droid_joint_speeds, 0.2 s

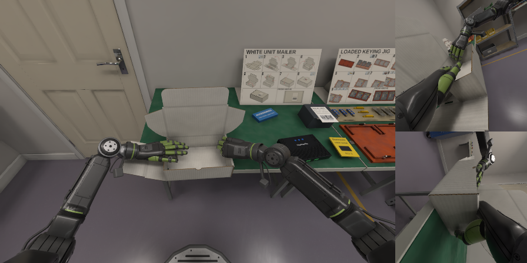R joints 22 41 -37 105 68 -37 -78, 509 -119 37, 71 14 -69, -5 99 14, 7, tips 15 34 124, 21 54 126, 4 57 125, -12 58 122, -28 60 109. L joints 16 27 -13 95 81 -75 -53, 441 123 22, 0 -39 -92, -34 87 -37, 29, tips 57 -103 75, 26 -141 101, 4 -153 101, -18 -145 97, -40 -121 87. Torso joints 446. Base. Head 0 47. Camera 100 0 585, 68 0 -73, 0 -100 0

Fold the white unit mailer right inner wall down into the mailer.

[0.00, 0.00, 0.00, 0.01, -0.01, 0.00, 0.01, 1.00, 0.000, 0.000, 0.000, 0.000, -0.005, -0.004, 0.000, 0.000, 0.000, 0.000, 0.000, 0.000, 0.000, 0.000, 0.000, 0.43, 0.16, -0.26, 0.26, -0.19, -0.47, 0.58, 0.70, 0.005, 0.006, -0.004, 0.000, 0.000, 0.000, 0.000, 0.000, 0.000, 0.000, 0.000, 0.000, 0.000, 0.000, 0.000, 0.000, 0.000, 0.000, 0.00, 0.00, 0.00]
